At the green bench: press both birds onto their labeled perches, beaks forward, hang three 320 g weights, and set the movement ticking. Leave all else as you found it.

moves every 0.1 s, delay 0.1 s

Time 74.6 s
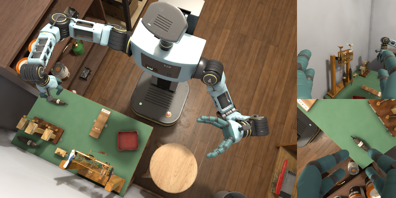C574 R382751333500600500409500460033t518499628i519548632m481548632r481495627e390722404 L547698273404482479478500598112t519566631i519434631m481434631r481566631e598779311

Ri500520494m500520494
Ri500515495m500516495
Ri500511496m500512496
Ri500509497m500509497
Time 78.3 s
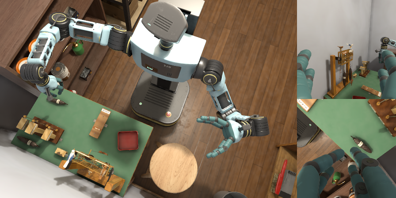C574 R382751333500600500409500460013t518484631i519514640m481511640r481466635e390722404 L547698273404482479478500598112t519566631i519434631m481434631r481566631e598779311

Rr500500497
Rr500503498 B500498503
Rr500504498 B500493514
B500485529
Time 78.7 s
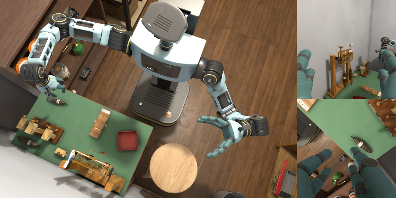C574 R382750332500600500409500459030t518468631i519513640m481511640r481465632e388722403 L548698273404482478478500597112t519566631i519434631m481434631r481566631e598779312

B500477543
B501471555
B501466565
B502463571
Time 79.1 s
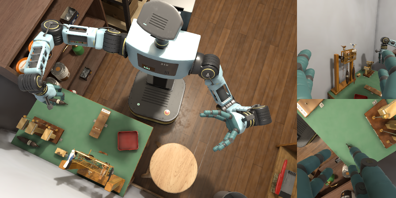C574 R381750317500600500415500447030t518467631i519513640m481511640r481467631e377722386 L553698281408482465465500594112t519566631i519434631m481434631r481566631e598779329

B502461574
B502461573
B502463570
B502467563
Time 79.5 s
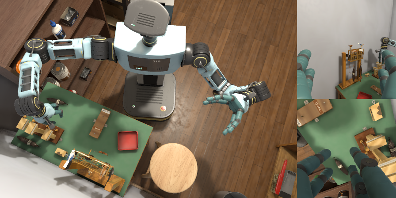C574 R384751294500600500429500430030t518467631i519513640m481511640r481467631e365722360 L559698296418482446445500584112t519566631i519434631m481434631r481566631e593779352

B501473553
R502499501 B500480540
B500487526
hold
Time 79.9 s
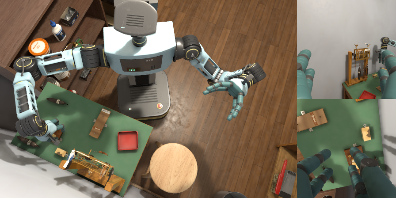C574 R388751279500600500439500420030t518467631i519513640m481511640r481467631e361722344 L562698306426482435434500575112t519566631i519434631m481434631r481566631e588779364

hold
hold
hold
hold
